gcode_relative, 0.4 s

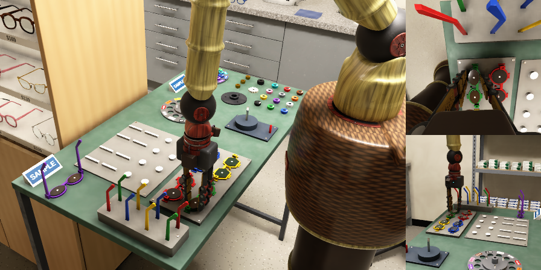R 445 135 30, -1 0 -100, 91 -42 -1, 36. Base. Camera 378 920 754, 6 -83 -55, -100 -9 3

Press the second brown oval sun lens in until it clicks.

G91 G1 X-0.2 Y-0.2 Z0.7 A0.1 B-0.6 C0.0 S16.6
